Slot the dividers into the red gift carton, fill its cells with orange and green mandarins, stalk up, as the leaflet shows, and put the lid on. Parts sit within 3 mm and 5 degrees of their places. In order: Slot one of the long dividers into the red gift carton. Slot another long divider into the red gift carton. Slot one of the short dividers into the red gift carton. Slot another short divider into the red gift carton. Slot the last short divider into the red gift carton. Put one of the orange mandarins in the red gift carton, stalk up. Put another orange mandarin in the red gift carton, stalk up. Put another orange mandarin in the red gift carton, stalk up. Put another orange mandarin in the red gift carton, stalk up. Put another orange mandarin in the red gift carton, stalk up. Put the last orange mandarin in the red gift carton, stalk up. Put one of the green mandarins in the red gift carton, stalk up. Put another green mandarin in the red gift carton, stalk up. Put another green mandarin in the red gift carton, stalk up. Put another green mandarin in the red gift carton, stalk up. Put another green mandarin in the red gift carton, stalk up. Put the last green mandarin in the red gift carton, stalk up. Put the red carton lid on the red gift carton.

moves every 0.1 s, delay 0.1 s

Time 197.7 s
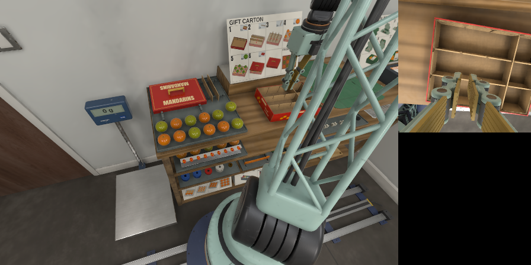C552 R605624424502600498598498521014e572457347

R446500514501499502500
R446501515501498502500
R447501515
R447501515501499503500
R447501514501499503500
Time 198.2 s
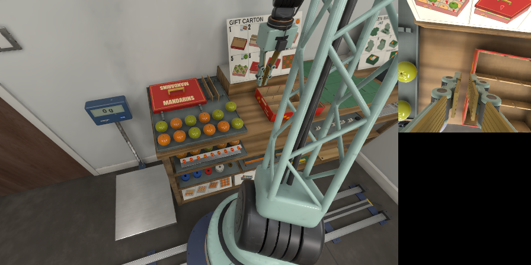C552 R576624432503600499597498523014e558456350

R446501515501498503500
R446501517
R447500517
R447501518500499502500
R449502519501498502500
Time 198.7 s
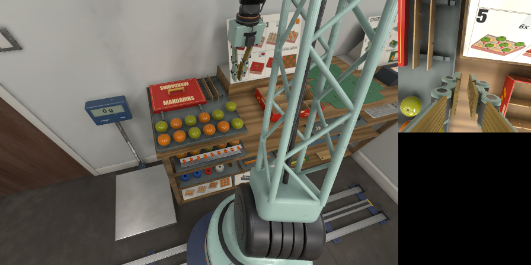C552 R547624441502600499597498525014e544458355

R452502520
R459502518
R467503515
R479506510
R488506506
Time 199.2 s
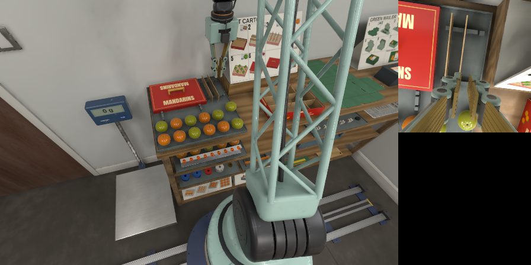C552 R525624450502600500596498526014e532462361

R495504503
hold
hold
hold
R499508504
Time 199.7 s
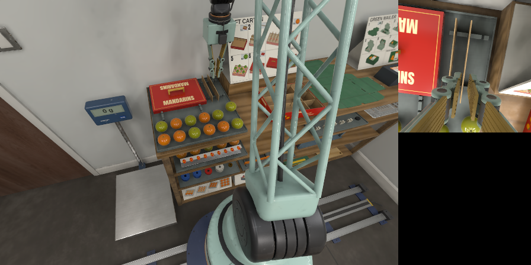C552 R523626451501600500596499527014e531463363

R498517508
R497526512
R496529511
R497530508
R499527504
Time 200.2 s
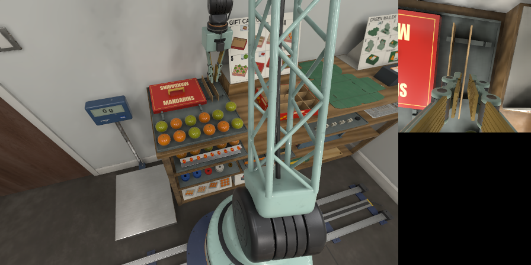C552 R522638456500600499596500527014e530469372

R500520501
R500513500
R500506500
hold
hold
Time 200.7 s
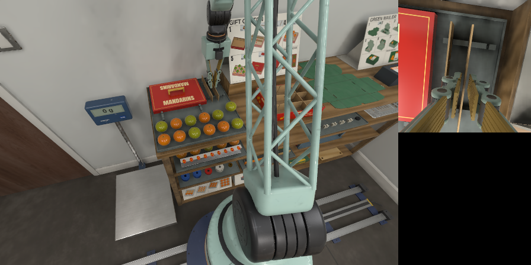C552 R522646457500600500596500527014e530474378

R500500500500500500486
hold
hold
hold
hold
hold
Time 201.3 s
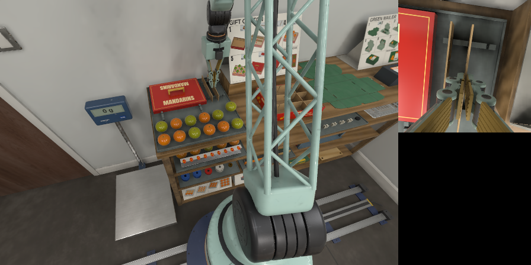C552 R522646457500600500596500527002e530474378

hold
hold
R500492500
R500482500
R500471499
R501466497
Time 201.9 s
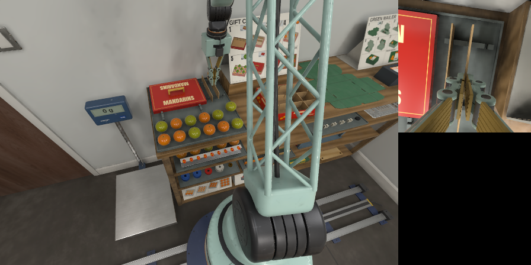C552 R522640457500600501596500527001e530472375

R506467488
R512474478
R518483466
R521489457498501500500
R524495454497502500500
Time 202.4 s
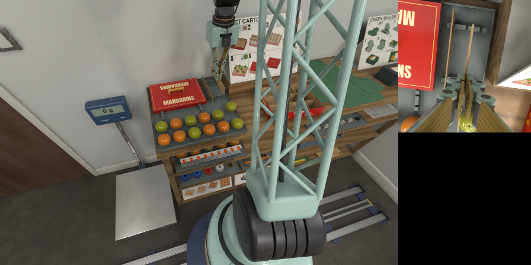C552 R528626445500600502596500526001e533461361

R527498454
R532500457496501499500
R538500461
R544500469497501498500
R549500477497502498500
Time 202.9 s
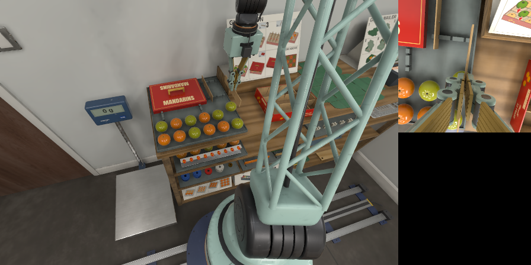C552 R545625422499600500597501524001e542453345

R552501486
R554501494497501498500
R554501500497501497500
R554501506
R554501511498501497500
